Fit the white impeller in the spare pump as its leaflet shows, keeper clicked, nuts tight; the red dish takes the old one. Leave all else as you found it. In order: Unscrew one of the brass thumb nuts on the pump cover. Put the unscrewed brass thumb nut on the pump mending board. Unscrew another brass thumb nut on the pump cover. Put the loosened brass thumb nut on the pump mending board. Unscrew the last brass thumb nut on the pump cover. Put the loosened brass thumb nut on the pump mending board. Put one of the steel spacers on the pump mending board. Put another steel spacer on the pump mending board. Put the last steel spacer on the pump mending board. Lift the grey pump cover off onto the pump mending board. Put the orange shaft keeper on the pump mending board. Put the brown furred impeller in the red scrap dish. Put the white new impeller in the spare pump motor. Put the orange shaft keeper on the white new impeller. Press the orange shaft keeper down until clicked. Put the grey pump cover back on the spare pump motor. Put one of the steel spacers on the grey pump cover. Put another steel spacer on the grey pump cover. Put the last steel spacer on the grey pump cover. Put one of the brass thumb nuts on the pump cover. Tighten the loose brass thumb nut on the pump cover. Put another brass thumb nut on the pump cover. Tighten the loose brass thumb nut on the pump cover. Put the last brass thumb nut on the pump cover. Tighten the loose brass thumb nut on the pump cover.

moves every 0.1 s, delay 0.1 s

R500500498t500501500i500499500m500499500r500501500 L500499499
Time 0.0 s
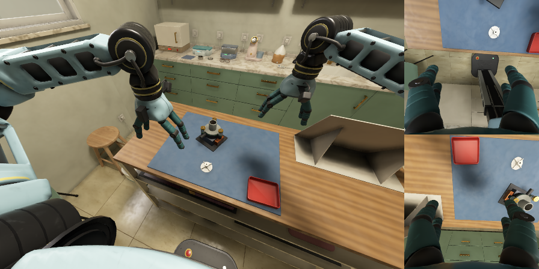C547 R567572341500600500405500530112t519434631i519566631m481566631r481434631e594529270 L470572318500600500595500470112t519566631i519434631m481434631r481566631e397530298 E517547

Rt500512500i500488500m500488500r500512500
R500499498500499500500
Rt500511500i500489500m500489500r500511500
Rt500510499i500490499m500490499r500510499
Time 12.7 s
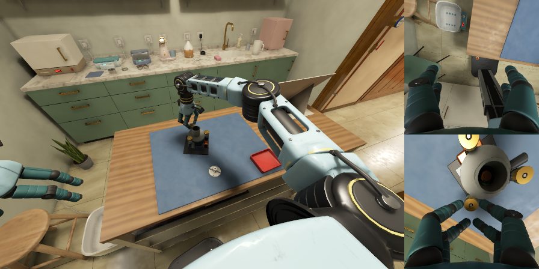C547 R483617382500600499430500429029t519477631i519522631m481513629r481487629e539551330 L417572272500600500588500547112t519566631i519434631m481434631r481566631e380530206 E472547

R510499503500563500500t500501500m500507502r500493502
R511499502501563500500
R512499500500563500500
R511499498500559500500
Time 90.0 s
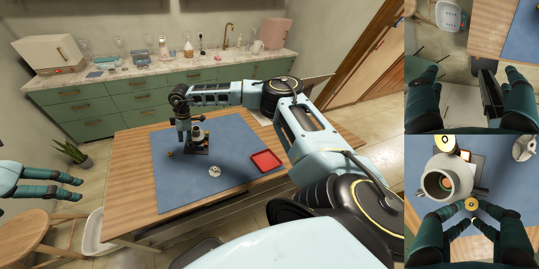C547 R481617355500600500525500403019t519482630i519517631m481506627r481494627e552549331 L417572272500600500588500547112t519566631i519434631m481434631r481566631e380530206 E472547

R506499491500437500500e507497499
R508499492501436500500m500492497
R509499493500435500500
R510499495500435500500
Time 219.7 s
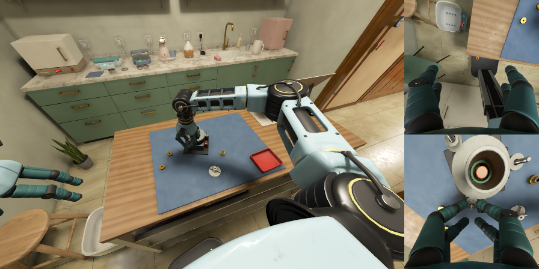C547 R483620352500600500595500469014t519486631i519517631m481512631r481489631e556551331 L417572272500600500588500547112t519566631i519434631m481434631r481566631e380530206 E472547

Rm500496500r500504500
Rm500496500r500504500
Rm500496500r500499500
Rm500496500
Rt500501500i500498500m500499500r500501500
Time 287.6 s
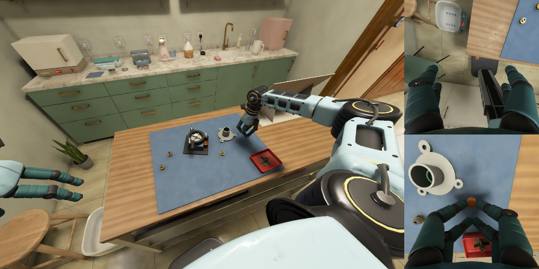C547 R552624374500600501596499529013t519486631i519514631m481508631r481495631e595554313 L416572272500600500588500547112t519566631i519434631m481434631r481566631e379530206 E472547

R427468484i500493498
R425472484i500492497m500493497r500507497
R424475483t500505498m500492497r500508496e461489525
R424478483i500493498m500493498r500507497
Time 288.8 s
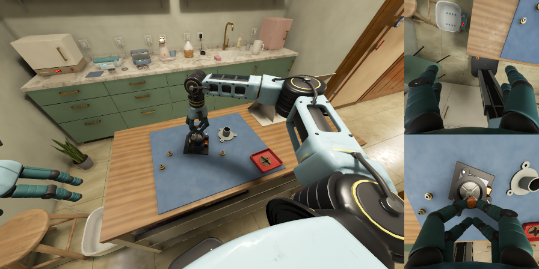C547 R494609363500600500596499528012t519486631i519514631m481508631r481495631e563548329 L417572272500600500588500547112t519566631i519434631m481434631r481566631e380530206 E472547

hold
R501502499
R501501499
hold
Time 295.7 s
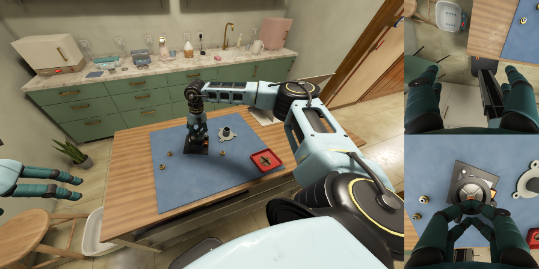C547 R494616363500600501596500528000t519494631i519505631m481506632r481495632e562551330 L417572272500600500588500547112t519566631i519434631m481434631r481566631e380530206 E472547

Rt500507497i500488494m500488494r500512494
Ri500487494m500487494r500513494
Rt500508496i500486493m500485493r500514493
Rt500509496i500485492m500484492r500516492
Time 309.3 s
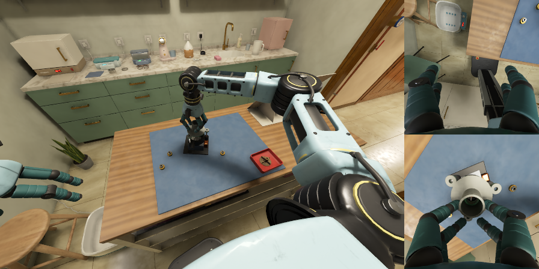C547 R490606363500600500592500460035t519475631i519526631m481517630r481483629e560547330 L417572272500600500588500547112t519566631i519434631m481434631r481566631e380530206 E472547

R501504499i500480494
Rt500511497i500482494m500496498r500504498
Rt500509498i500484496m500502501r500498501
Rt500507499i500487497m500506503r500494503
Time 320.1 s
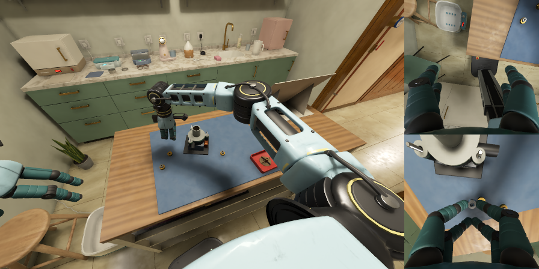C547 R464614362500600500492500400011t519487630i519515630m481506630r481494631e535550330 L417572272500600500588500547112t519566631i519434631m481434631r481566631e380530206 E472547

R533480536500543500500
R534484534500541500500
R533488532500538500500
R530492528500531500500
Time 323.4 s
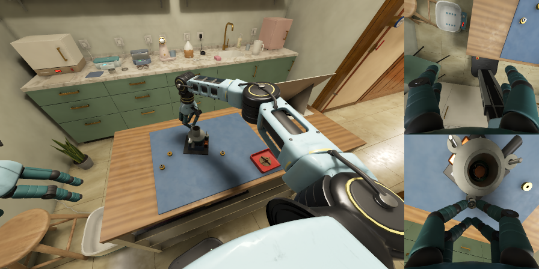C547 R483618383500600500425500434011t519487630i519515630m481506630r481494631e539553330 L417572272500600500588500547112t519566631i519434631m481434631r481566631e380530206 E472547

R501506498
R501504499
hold
hold
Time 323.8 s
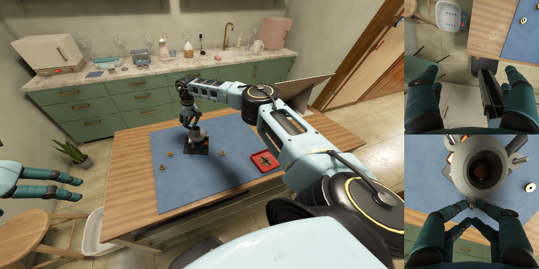C547 R483620383500600501425500434011t519488630i519514630m481506630r481494631e539554330 L417572272500600500588500547112t519566631i519434631m481434631r481566631e380530206 E472547

hold
R501501499500499500500t500502500i500495498m500495498r500505498
Rt500501500i500498499m500498499r500502499
Rt500499500i500501500m500501500r500499500
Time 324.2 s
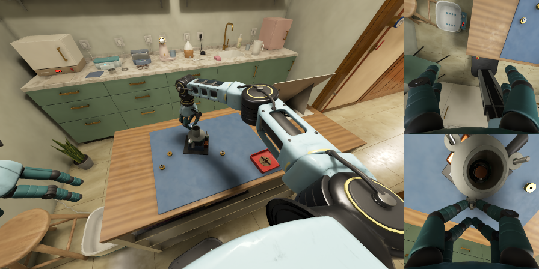C547 R483620383500600500425501433011t519488630i519515630m481506631r481494631e539554330 L417572272500600500588500547112t519566631i519434631m481434631r481566631e380530206 E472547

R501500499t500496500i500503500m500503500r500497500
R501496499t500494500i500505500m500505500r500495500
R501490499t500490500i500509500m500513500r500487500
R501480499500501501500t500492500i500505500
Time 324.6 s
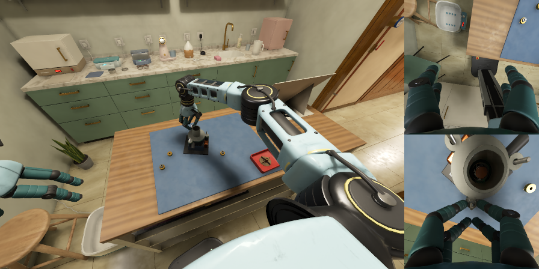C547 R483620383500600500426501433019t519483630i519518631m481510631r481490631e539554330 L417572272500600500588500547112t519566631i519434631m481434631r481566631e380530206 E472547

R500474497t500497500i500501500
R496476491500498500500t500501501r500495500e499486500
R490482483500494500500
R481490472500488500500
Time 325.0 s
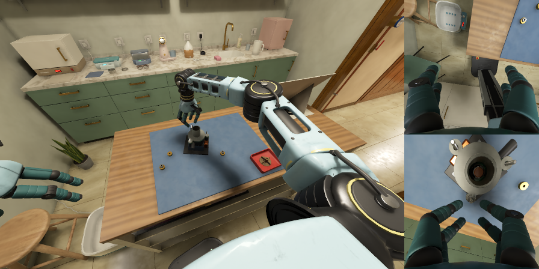C547 R483613381500600501426500433026t519479631i519521631m481520631r481480631e540550330 L417572272500600500588500547112t519566631i519434631m481434631r481566631e380530206 E472547

R474496462499483500500
R468501453499477500500
R464505447499474500500
R462508444500472500500
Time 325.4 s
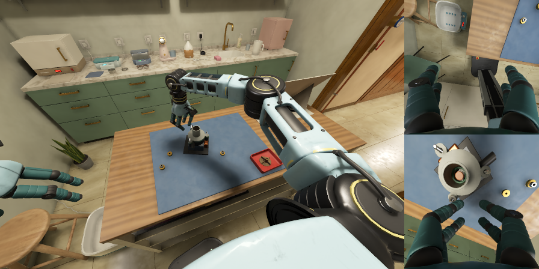C547 R474612369500600500441500419025t519479631i519521631m481521631r481479631e539548330 L417572272500600500588500547112t519566631i519434631m481434631r481566631e380530206 E472547

R462511442499472500500
R462514442499472500500
R463517442499473500500
R466520446499475500500
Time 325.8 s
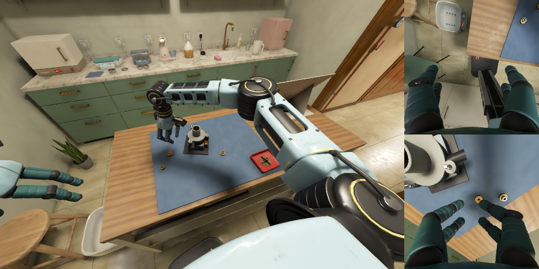C547 R460616350501600500470500405025t519479631i519521631m481521631r481479631e532550329 L417572272500600500588500547112t519566631i519434631m481434631r481566631e380530206 E472547

R470523451500479501500
R477524461500485501500
R483524471500491501500
R491520483
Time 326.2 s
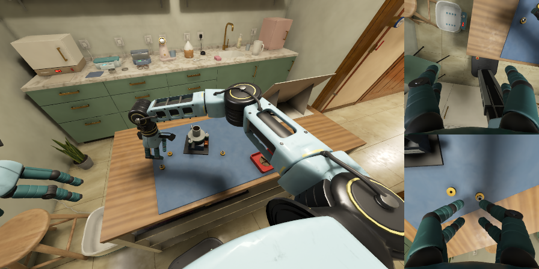C547 R450623335500600500493500400025t519479631i519521631m481521631r481479631e524554327 L417572272500600500588500547112t519566631i519434631m481434631r481566631e380530206 E472547

R495516491
R499510497
R500506499
hold
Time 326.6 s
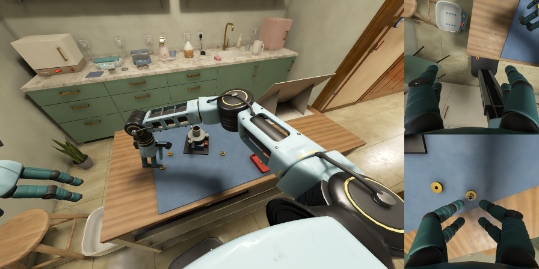C547 R448629332500600500495500400025t519479631i519521631m481521631r481479631e522556326 L417572272500600500588500547112t519566631i519434631m481434631r481566631e380530206 E472547

R501501499
hold
R501500499
hold
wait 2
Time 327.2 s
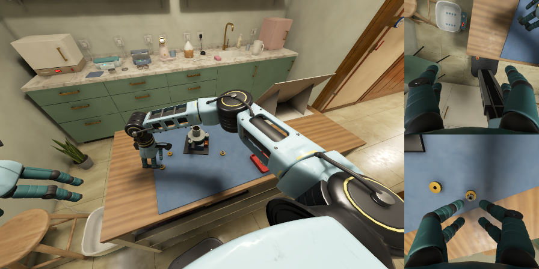C547 R448629332500600500495500400025t519479631i519521631m481521631r481479631e522556326 L417572272500600500588500547112t519566631i519434631m481434631r481566631e380530206 E472547

hold
R502499500
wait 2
R502502501500503500500t500503499i500498499m500497499r500503499
R501505502500508500500t500506498i500493498m500492498r500508498
R501508503500515500500t500502500i500498500m500498500r500503500
R501510504500520500500t500504499i500494499m500494499r500506499
R502514504500518500500t500497501i500503501m500503501r500497501
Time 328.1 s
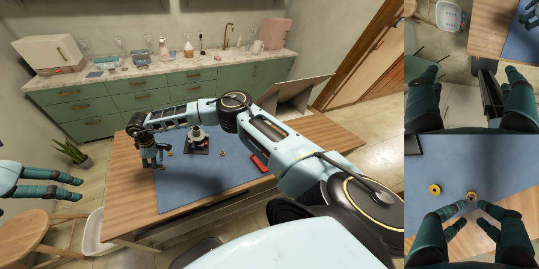C547 R448631333500600500484500401018t519483630i519517630m481516630r481484630e522557325 L417572272500600500588500547112t519566631i519434631m481434631r481566631e380530206 E472547

R503518503500513501500i500503501m500503501
R503517501
R502513500i500502501
R501506500500501500500
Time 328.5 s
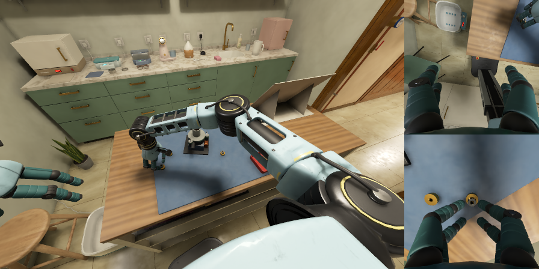C547 R448637334500600500470500405022t519481631i519519630m481519631r481481631e522560325 L417572272500600500588500547112t519566631i519434631m481434631r481566631e380530206 E472547

hold
hold
hold
Rt500504500i500495500m500495500r500504500
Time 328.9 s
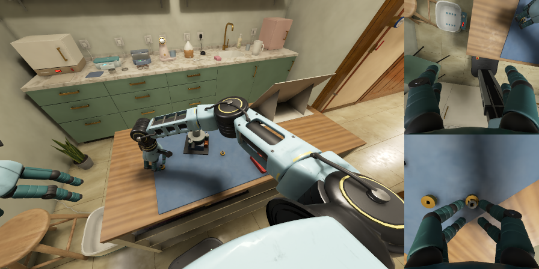C547 R448638334500600499470500405023t519481631i519520631m481519631r481481631e521561325 L417572272500600500588500547112t519566631i519434631m481434631r481566631e380530206 E472547

R501499499500499500500
Rt500504500r500504500
Rt500504500i500499500m500495500r500504500
Rt500504500i500501500m500495500r500504500
Rt500500501r500504500
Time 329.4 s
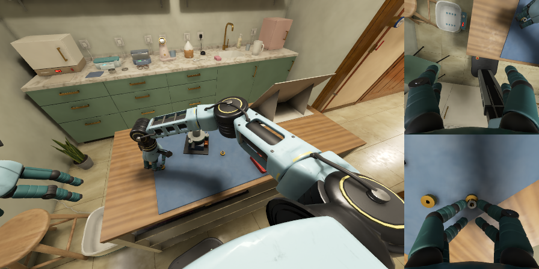C547 R448638334500600499471500404015t519485631i519516631m481513631r481486631e521561325 L417572272500600500588500547112t519566631i519434631m481434631r481566631e380530206 E472547

R501500499t500499500m500495500r500504500
Rm500495500r500504500
Rr500504500
Rm500495500r500504500
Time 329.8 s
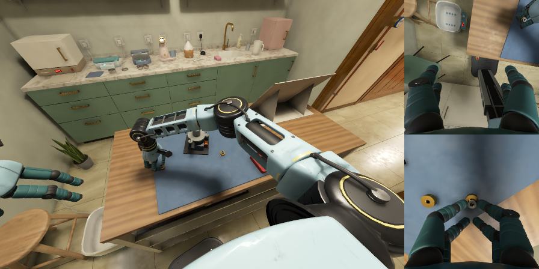C547 R448638334500600499471500404016t519485631i519517631m481508631r481490631e521561325 L417572272500600500588500547112t519566631i519434631m481434631r481566631e380530206 E472547

Rm500497500r500504500
Rt500501500i500499500m500499500r500501500
Rt500504499i500494498m500495497r500505498
Rt500506498i500491497m500492496r500507496
Rt500506498i500491497r500508496
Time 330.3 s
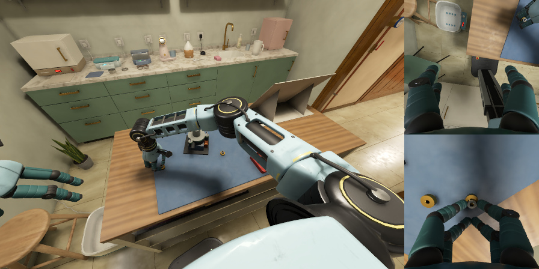C547 R448638334500600499471500404013t519486631i519515631m481506631r481492631e521561325 L417572272500600500588500547112t519566631i519434631m481434631r481566631e380530206 E472547

R501499500
R501495500
R502488500
R505476501500499500500
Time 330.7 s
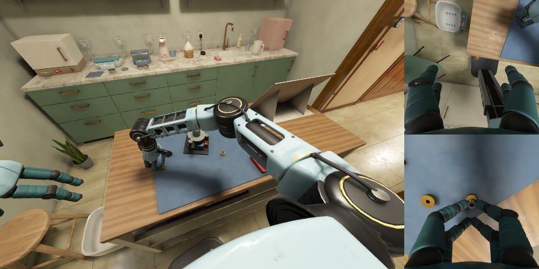C547 R448637334500600499471500404011t519487631i519514630m481505631r481493630e521560325 L417572272500600500588500547112t519566631i519434631m481434631r481566631e380530206 E472547

R509466504500496500500
R516458509500488501500
R524455514500479500500e525475510 Le500500500
R532457518500470500500e531477510
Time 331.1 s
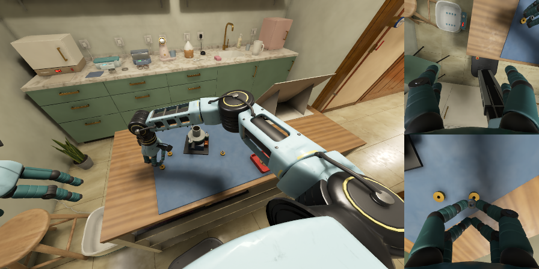C547 R451626336500600500478500402011t519487631i519514630m481505631r481493630e527553328 L417572272500600500588500547112t519566631i519434631m481434631r481566631e380530206 E472547

R537461520500464500500e534479509
R541466522500460500500
R543471523500458499500
R544476524500459499500
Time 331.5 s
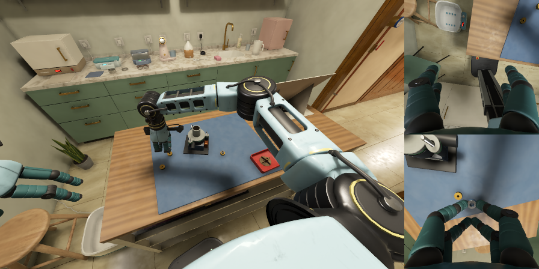C547 R463613342499600500518500402011t519487631i519514630m481505631r481493630e540547330 L417572272500600500588500547112t519566631i519434631m481434631r481566631e380530206 E472547

R544480524500461499500
R540486522500467499500
R535491519500474499500
R526497514500483499500
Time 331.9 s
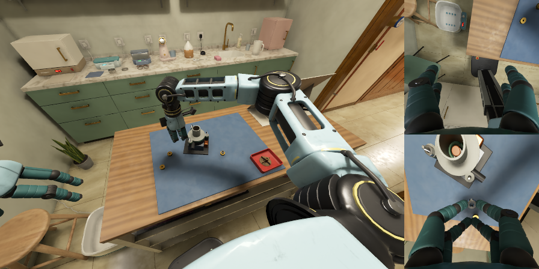C547 R476607350500600500558500418011t519487631i519514630m481505631r481493630e551546331 L417572272500600500588500547112t519566631i519434631m481434631r481566631e380530206 E472547

R517501510500491500500
R509504505500496500500
R504504502
R501503500
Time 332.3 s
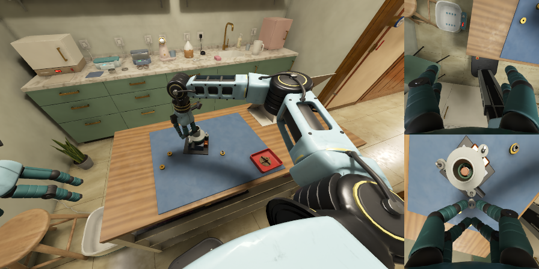C547 R482608354500600500567500426011t519487631i519514630m481505631r481493630e555546330 L417572272500600500588500547112t519566631i519434631m481434631r481566631e380530206 E472547

hold
hold
hold
R501504499
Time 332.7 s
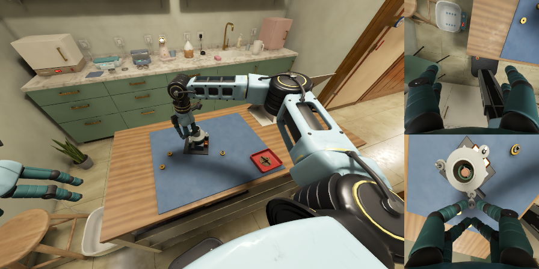C547 R482608354500600500567500426011t519487631i519514630m481505631r481493630e555546331 L417572272500600500588500547112t519566631i519434631m481434631r481566631e380530206 E472547

R501508498
R501514498
R501516498
R501514499
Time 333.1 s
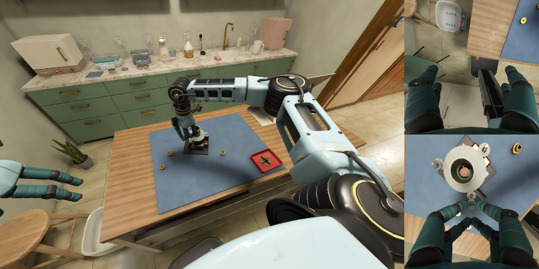C547 R482612353500600500567500426011t519487631i519514630m481505631r481493630e554548331 L417572272500600500588500547112t519566631i519434631m481434631r481566631e380530206 E472547

R501510499
R502507499
R501506499
R501508499
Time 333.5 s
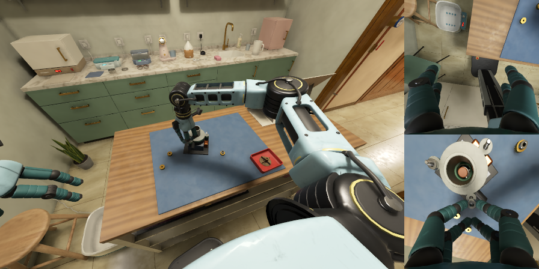C547 R482615353500600500567500426011t519487630i519514630m481505631r481493630e554549331 L417572272500600500588500547112t519566631i519434631m481434631r481566631e380530206 E472547

R501510499
R501512499
R501511499
R501509499
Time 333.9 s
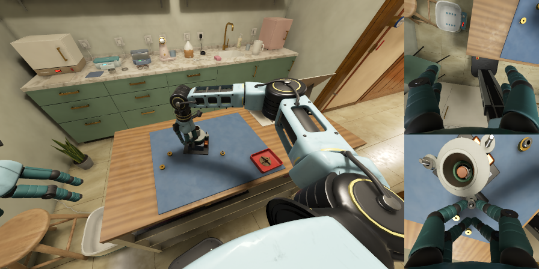C547 R482619353500600500567500426011t519487631i519514630m481505631r481493630e554551331 L417572272500600500588500547112t519566631i519434631m481434631r481566631e380530206 E472547

R501507499
hold
hold
hold
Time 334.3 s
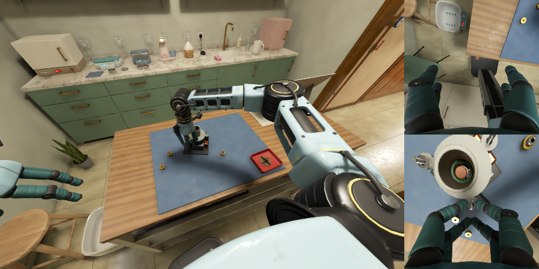C547 R482620354500600500567500426011t519487631i519514630m481505631r481493630e554551331 L417572272500600500588500547112t519566631i519434631m481434631r481566631e380530206 E472547

Rt500502499i500497499m500496498r500504498
R501500499500499500500t500501500i500501500m500499500r500499500
Rt500498500i500502500m500502500r500498500
Rt500496500i500504500m500505500r500496500
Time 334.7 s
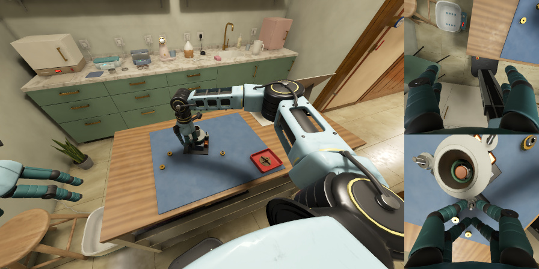C547 R482620354500600500567500426013t519486631i519515630m481506631r481491631e554551331 L417572272500600500588500547112t519566631i519434631m481434631r481566631e380530206 E472547

R501495499t500491500i500509500m500514500r500489500
R501489499500501500500t500490500m500514500r500489500
R501479499t500494500i500503500r500491500
R502472499t500500501r500495500
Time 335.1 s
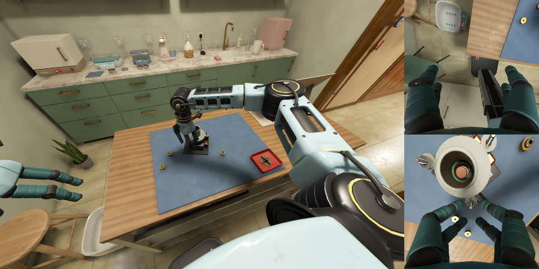C547 R482618353500600500567500426030t519477631i519522630m481519631r481481631e554550331 L417572272500600500588500547112t519566631i519434631m481434631r481566631e380530206 E472547

R509469498500496500500t500502500
R519471496500489500500
R532480493500479500500t500501500i500500501
R544491492500470500500e540496492
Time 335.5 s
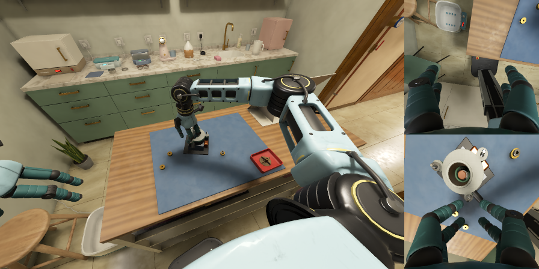C547 R487608352500600500574500433026t519479631i519521631m481521631r481479631e560547330 L417572272500600500588500547112t519566631i519434631m481434631r481566631e380530206 E472547

R553502490500462500500e547500488
R557510490500458499500
R558517490500457499500
R558523491500458499500
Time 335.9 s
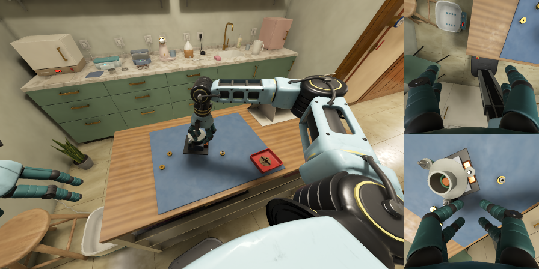C547 R504610350500600501596501472026t519479631i519521631m481521631r481479631e577548325 L417572272500600500588500547112t519566631i519434631m481434631r481566631e380530206 E472547

R556528493499461499500
R552531494499465499500
R542533495499474499500
R532532496500483500500
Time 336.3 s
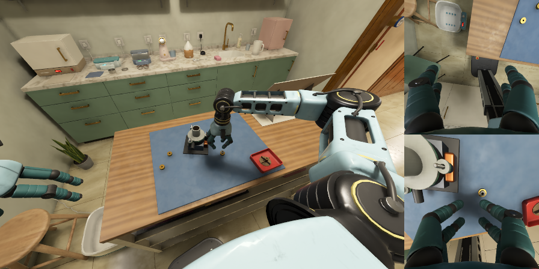C547 R521620348500600500599500513026t519479631i519521631m481521631r481479631e590552317 L416572272500600500588500547112t519566631i519434631m481434631r481566631e379530206 E472547

R520527497500491500500
R511521497
R504513498
R502508498
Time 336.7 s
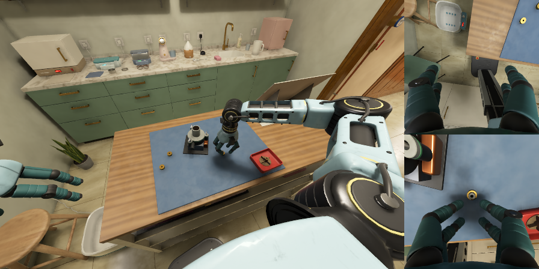C547 R526628347500600500598500521026t519479631i519521631m481521631r481479631e593554314 L416572272500600500588500547112t519566631i519434631m481434631r481566631e379530206 E472547

hold
hold
R500500498
hold
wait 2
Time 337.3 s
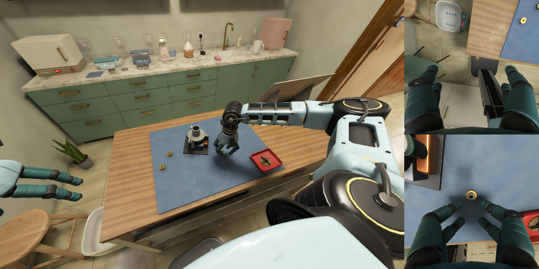C547 R527629347500600500598500521026t519479631i519521631m481521631r481479631e593554314 L416572272500600500588500547112t519566631i519434631m481434631r481566631e379530206 E472547

hold
hold
hold
R499499499
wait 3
R501502499500497500500t500501500i500498500m500499500r500501500
R501505500501494500500t500504499i500493498m500494499r500506499
